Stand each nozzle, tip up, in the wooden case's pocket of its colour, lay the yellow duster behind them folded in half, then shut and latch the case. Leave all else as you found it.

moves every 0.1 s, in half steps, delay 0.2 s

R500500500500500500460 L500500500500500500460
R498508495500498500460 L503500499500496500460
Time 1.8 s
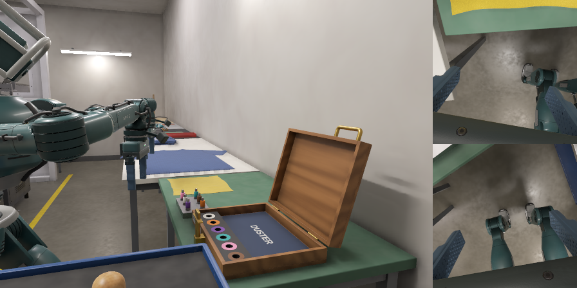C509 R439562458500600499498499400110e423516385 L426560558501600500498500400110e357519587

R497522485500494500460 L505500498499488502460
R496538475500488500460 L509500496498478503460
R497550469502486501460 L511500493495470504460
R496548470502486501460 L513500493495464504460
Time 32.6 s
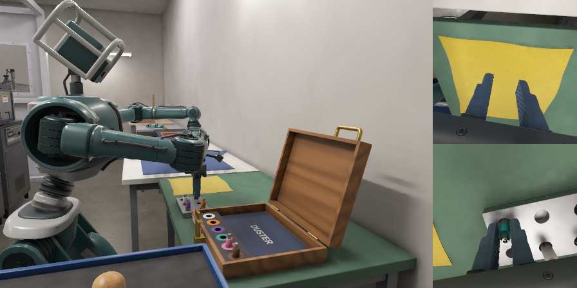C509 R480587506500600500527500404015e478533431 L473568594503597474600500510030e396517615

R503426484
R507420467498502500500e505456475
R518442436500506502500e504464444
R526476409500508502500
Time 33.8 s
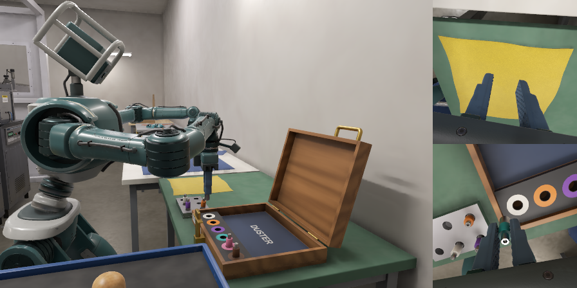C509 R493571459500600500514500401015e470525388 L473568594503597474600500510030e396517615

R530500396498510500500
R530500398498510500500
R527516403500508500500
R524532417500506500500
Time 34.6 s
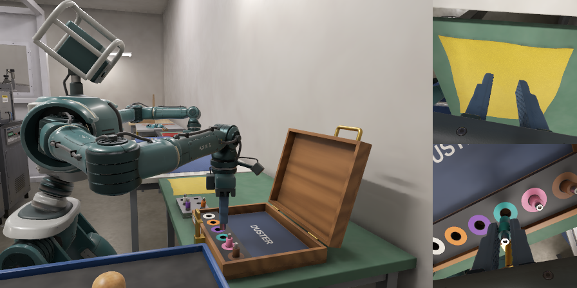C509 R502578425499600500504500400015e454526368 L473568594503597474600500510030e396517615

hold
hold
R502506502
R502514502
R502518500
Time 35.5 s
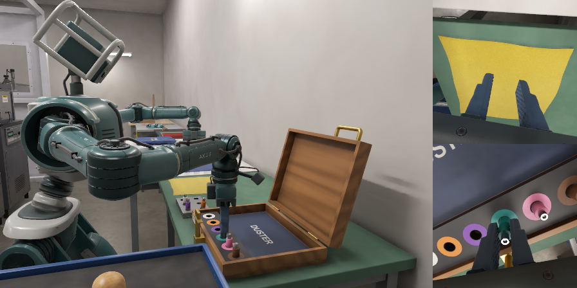C509 R502584425500600499504499400015e454529368 L473568594503597474600500510030e396517615

hold
R500500500
hold
R500500500500500500512
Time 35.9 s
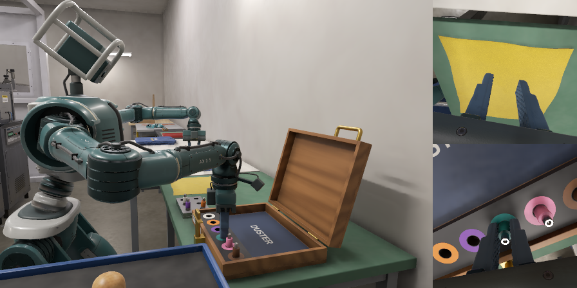C509 R502586425500600499504499400015e454529368 L473568594503597474600500510030e396517615

hold
hold
hold
R500498500
R500480500
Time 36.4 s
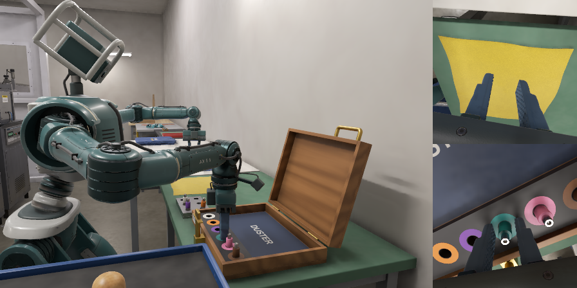C509 R502587425499600499504499400027e454529368 L473568594503597474600500510030e396517615

R497460503500500498503
R490446518500498498500e504478501
R480446537500496500500e512478509
R469466561500492502500e526490524
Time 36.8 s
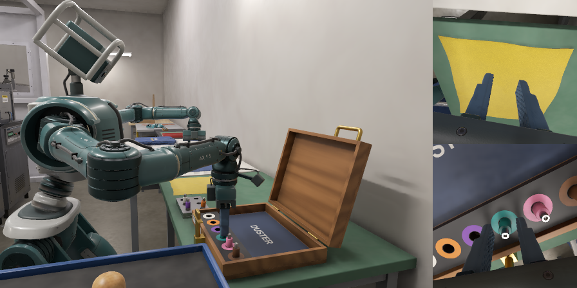C509 R502582425500600499504499400030e454528368 L473568594503597474600500510030e396517615

R459492579500490502500e534498534
R455504586500488500500e536504541
R455506586500488500500
R455506586502490500500
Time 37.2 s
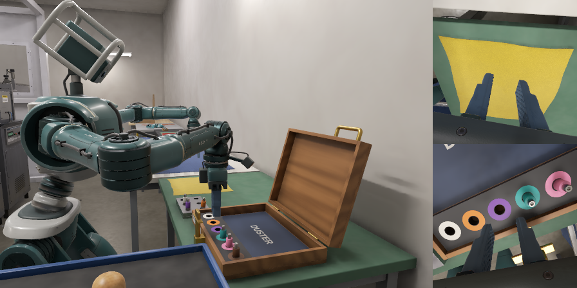C509 R496575437500600499509499400030e459526372 L473569594503597474600500510030e396517615

R455506586500490500500
R454506588500488500500
R455506586500488500500
R456506583502488500500
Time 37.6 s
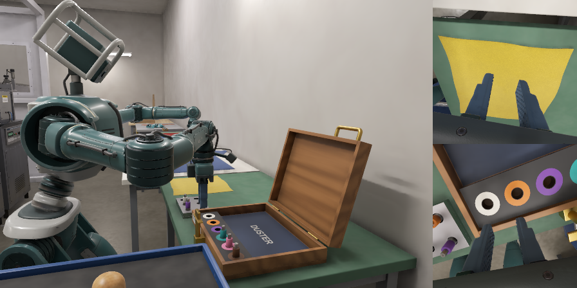C509 R487576456500600499517499401030e467527384 L473568594503597474600500510030e396517615

R461504576502490500500e528498569
R469502559500492500500e521498556
R479502541e512502537
R490502520502498500500e505502515
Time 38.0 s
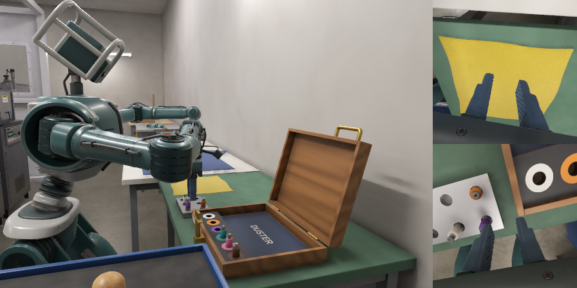C509 R477578473501600500525499403030e474529399 L473568594503597474600500510030e396517615

hold
hold
hold
R500520498
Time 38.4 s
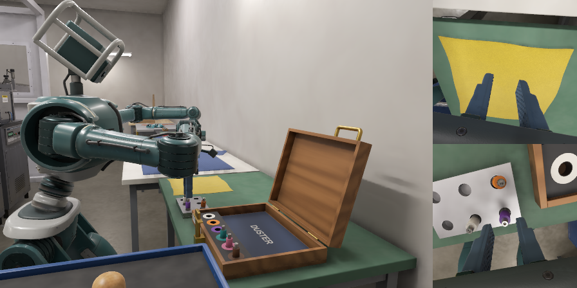C509 R475578479501600500527500404030e476529404 L473568594503597474600500510030e396517615

R500540498
R502546500
R502538500
R500524500
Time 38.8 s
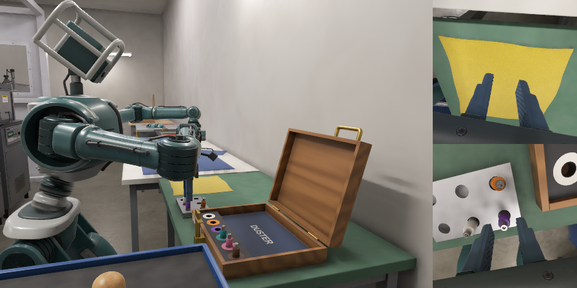C509 R475583479500600500527500404030e476532403 L473568594503597474600500510030e396517615

hold
hold
R500500500500500502480
hold
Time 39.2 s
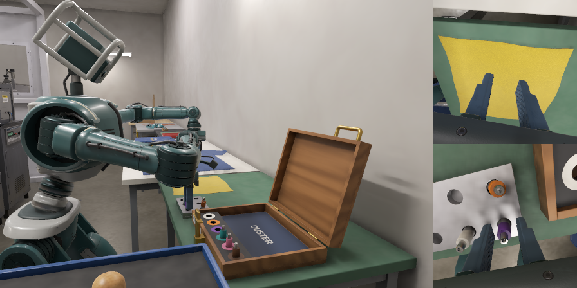C509 R475587479501600500527500404030e475534403 L473568594503597474600500510030e396517615

hold
hold
hold
hold
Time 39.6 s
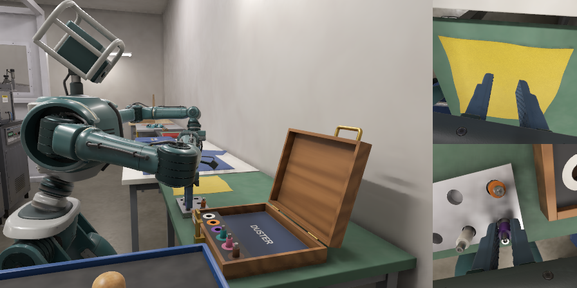C509 R475587479500600500527500404015e475534403 L473568594503597474600500510030e396517615

R500476500
R500452498500500500490
R507428487
R516420471500502500500
R533442444500504500500
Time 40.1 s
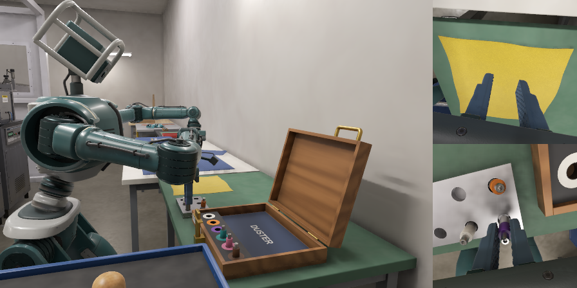C509 R475582479500600500527500404015e476531403 L473568594503597474600500510030e396517615

R546476420498508500500
R555496407498508500500
R555498403500508500500e459494422
R555500403500508500500e458492430
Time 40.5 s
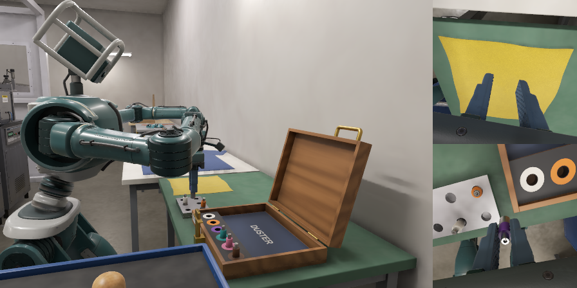C509 R481571468500600500524500403015e473526394 L473568594503597474600500510030e396517615

R555502405500508500500e458494438
R551518413498508500500e463498451
R542534427498506500500e469510463
R526540454498504500500
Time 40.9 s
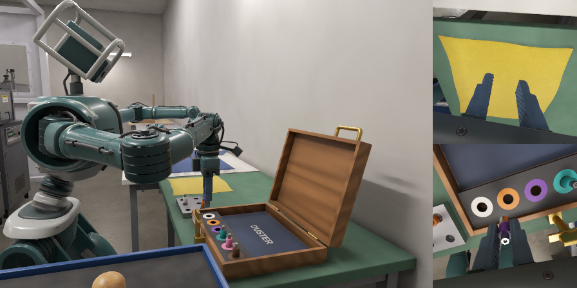C509 R494571445499600500518500402015e462525376 L473568594503597474600500510030e396517615

R512540480
R503526497
hold
R500500500
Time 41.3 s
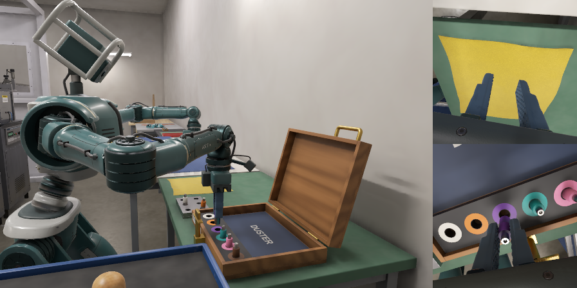C509 R499580436499600499516499401015e459528373 L473568594503597474600500510030e396517615

hold
R500500500
R500506500
R502512502500500498500
R502518500
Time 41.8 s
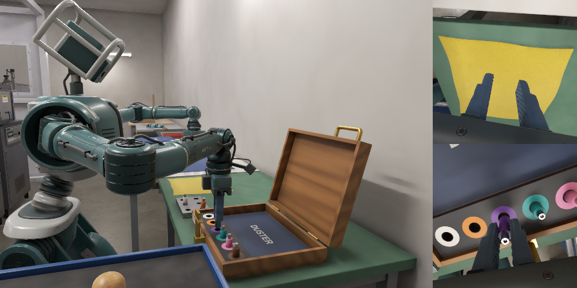C509 R499580436499600499515499401015e459528373 L473568594503597474600500510030e396517615

R500518500
R500522500
R500524500
R500514500
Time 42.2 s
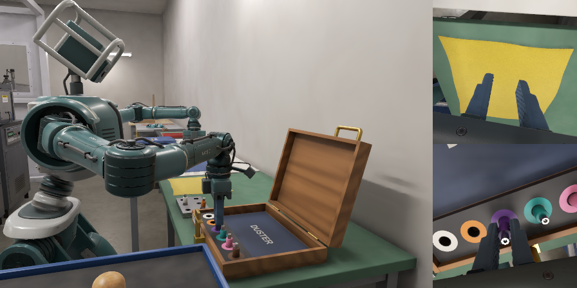C509 R499583436500600499516499401015e459529373 L473568594503597474600500510030e396517615

R500504500
hold
hold
R500500500502502500512
hold
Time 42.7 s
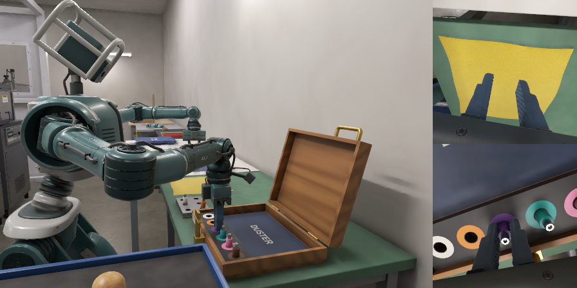C509 R499586436500600499516499401015e459530373 L473568594503597474600500510030e396517615

R500500500500500500500
hold
R500488500
R500466500
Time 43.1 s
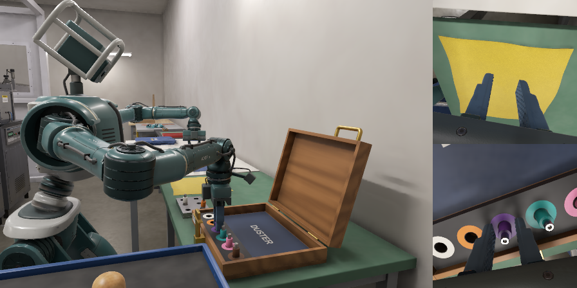C509 R499586436500600500515500401027e459530373 L473568594503597474600500510030e396517615

R495450515500496500513
R487446542500488500500
R480462573500482500500e539484547
R476484595500476500500
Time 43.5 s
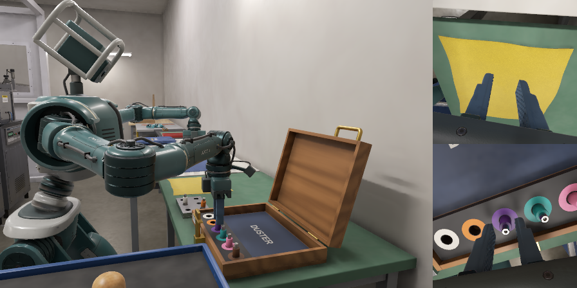C509 R499580437500600499516499401028e459528374 L473568594503597474600500510030e396517615

R471502604500474500500
R469510608500472500500
R469510606500472500500
R472508600500474500500
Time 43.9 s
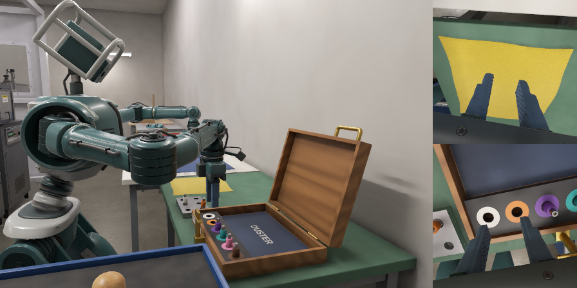C509 R493576459501600499534499406040e471528390 L473568594503597474600500510030e396516615

R477506587500478500500e527498575
R482504566502484500500
R490502539502490500500
R497502516
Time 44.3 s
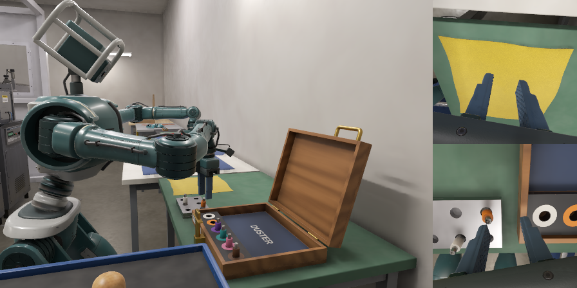C509 R488577477500600499549499413040e476528404 L473569594503597474600500510030e396517615

hold
R500500500
hold
R500510500
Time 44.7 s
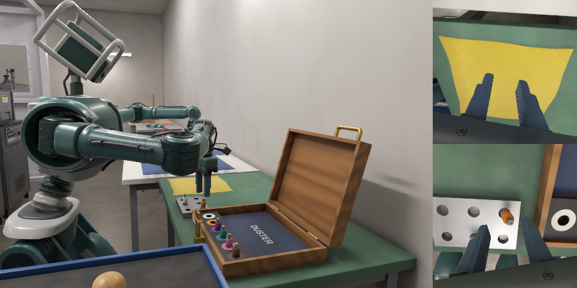C509 R487578482500600500553500415040e477528408 L473568594503597474600500510030e396517615

R500530498
R500544498
R500544500
R500532500
R500516500
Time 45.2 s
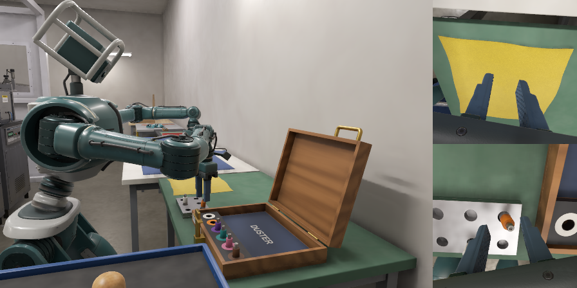C509 R487583482500600500553500415040e477531408 L473568594503597474600500510030e396517615

hold
hold
R500500500500500500470
hold
hold
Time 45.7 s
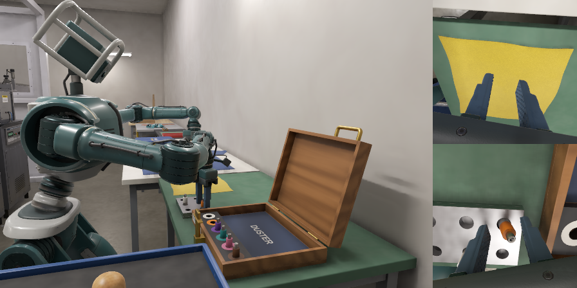C509 R487587482500600500553500415040e476533408 L473568594503597474600500510030e396517615

hold
hold
hold
hold
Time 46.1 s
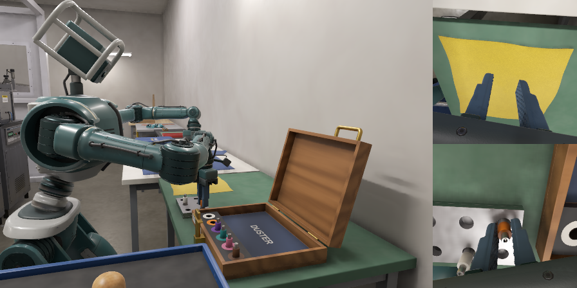C509 R487587482500600500553500415015e476533408 L473568594503597474600500510030e396517615

hold
R500478500500500500490
R500452498
R503428488500502500500
R506420471500506500500
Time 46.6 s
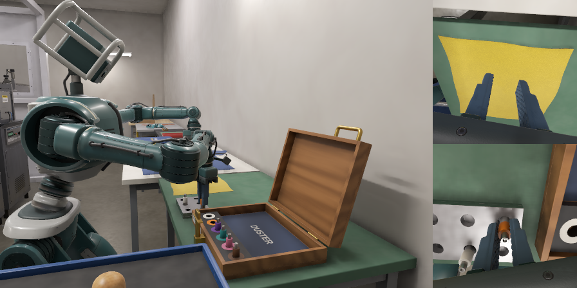C509 R487584482500600500553500415015e477533408 L473568594503597474600500510030e396517615

R517442440500514500500e488468450
R523472413500522500500e477482428
R526494399500524502500e467494415
R526502397500524502500e461498416
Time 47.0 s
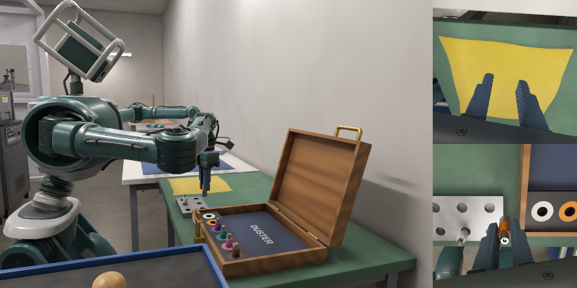C509 R489571473501600500547500412015e476526402 L473568594503597474600500510030e396517615

R526518405498522500500
R521534421498520500500
R512542452
R507538479500506500500
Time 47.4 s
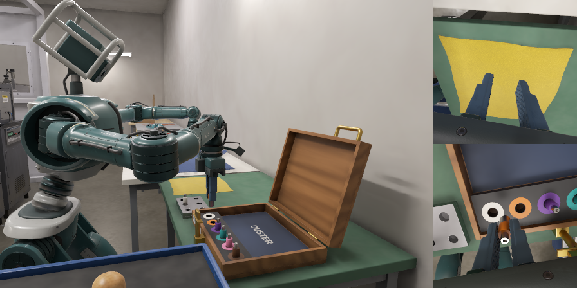C509 R494573452500600499531499405015e468525385 L473568594503597474600500510030e396516615

R501524496
R500510500
hold
hold
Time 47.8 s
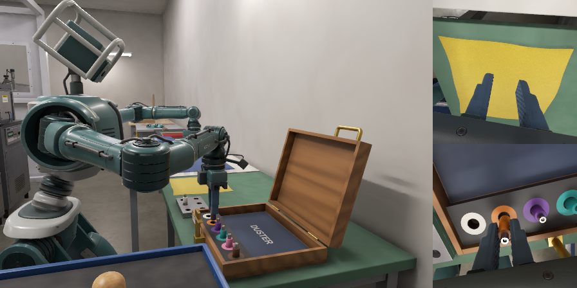C509 R496580448500600499527499404015e464529380 L473568594503597474600500510030e396516615

R500506502
R500512502
R500516500
R500518500
R500522500
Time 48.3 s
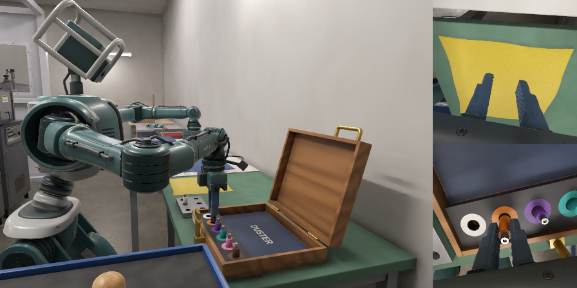C509 R496582448500600499527499404015e464530380 L473568594503597474600500510030e396516615

R500524500500498498500
R500516500
hold
hold
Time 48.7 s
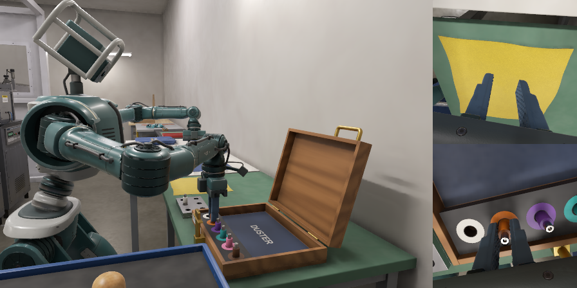C509 R496586448500600499527499404015e464531380 L473568594503597474600500510030e396516615

R500500500500500500513
hold
hold
hold
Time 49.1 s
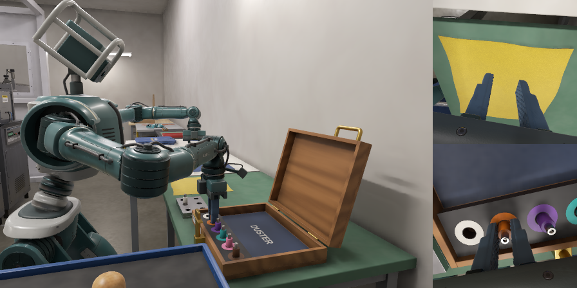C509 R495586448501600500528499404025e464532380 L473568594503597474600500510030e396516615

R500496500
R500480500
R499462504
R490448516500500500503
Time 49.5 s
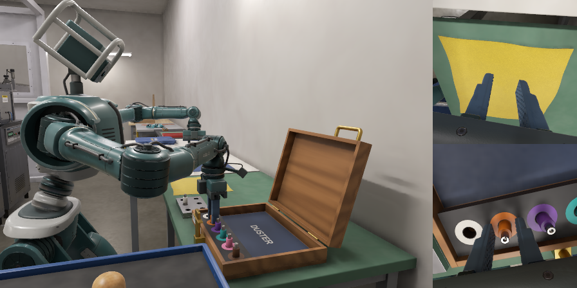C509 R495586448501600500528499404028e464531380 L473568594503597474600500510030e396516615

R478446534
R467466558e528484541
R457492575e532494552
R452506582500500502500e533506564
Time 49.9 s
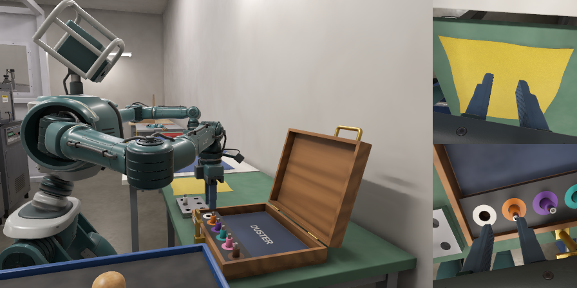C509 R491575455501600500528499404031e468527384 L473568594503597474600500510030e396517615

R451508586e532506568
R451510584
R451508584
R454506580
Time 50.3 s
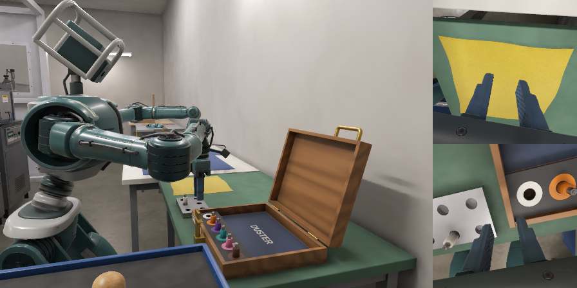C509 R483576471500600499528499404031e473528395 L473569594503597474600500510030e396516615

R458506573
R467504556
R478504538
R490502518
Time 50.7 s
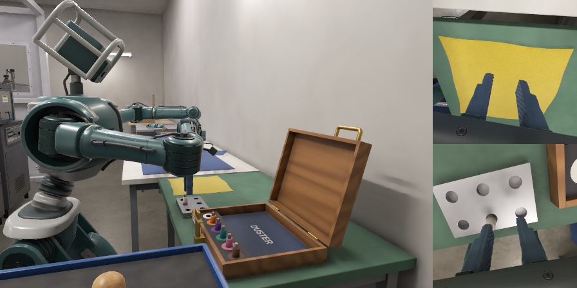C509 R473578488500600499528499404031e478530414 L473568594503597474600500510030e396517615

hold
hold
R500520500
R500540500
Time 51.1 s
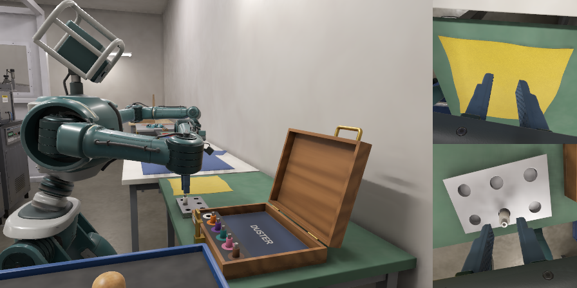C509 R471578491500600500528500404031e478530416 L473568594503597474600500510030e396517615

R500546500
R500538500
R500522500
hold
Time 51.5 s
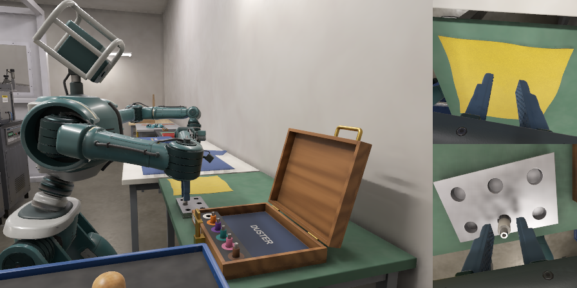C509 R471585491500600500528500404031e478534416 L473568594503597474600500510030e396517615

hold
R500500500500500500479
hold
hold
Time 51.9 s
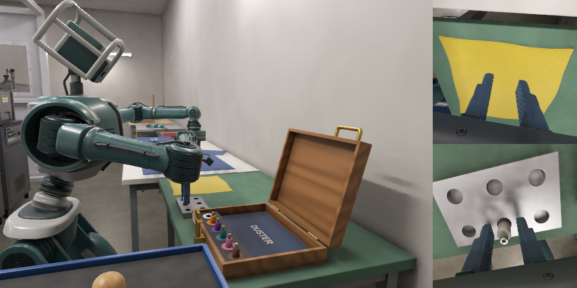C509 R471587491500600500528500404031e478535416 L473568594503597474600500510030e396517615

hold
hold
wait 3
R500476500
R500450498
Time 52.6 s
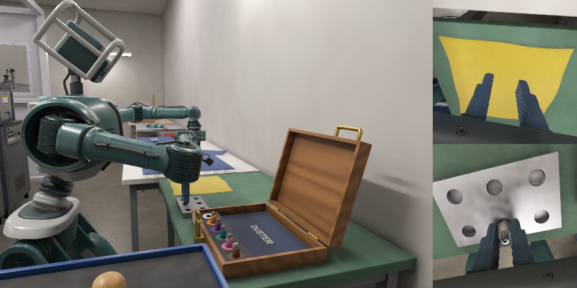C509 R471587491500600500528500404015e478535416 L473568594503597474600500510030e396517615

R508426490e506454493
R518420471
R536444444
R554476420
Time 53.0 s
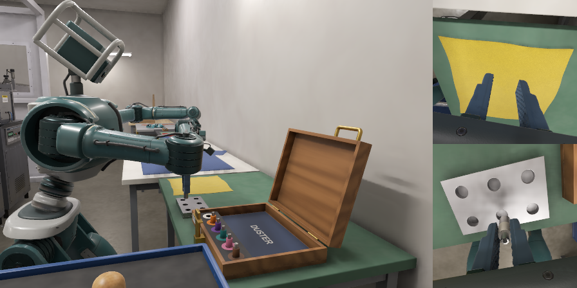C509 R473576489500600500528500404015e478530415 L473569594503597474600500510030e396517615

R562496409
R562502409
R556516418
R548532428
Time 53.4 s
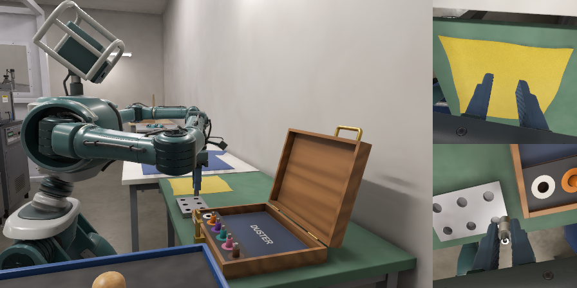C509 R484571472500600500528500404015e475526400 L473568594503597474600500510030e396517615

R530542455
R514542481
R505526497
R502508500
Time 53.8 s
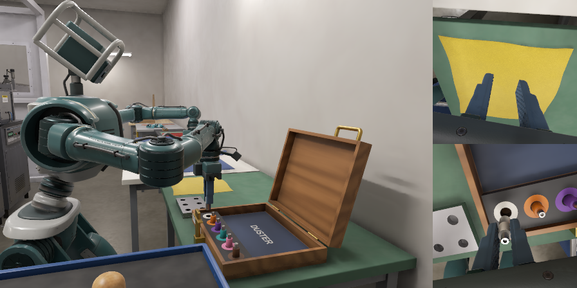C509 R492578460500600500528500404015e470529389 L473568594503597474600500510030e396517615

hold
hold
R500506502
R500514502
R500518500
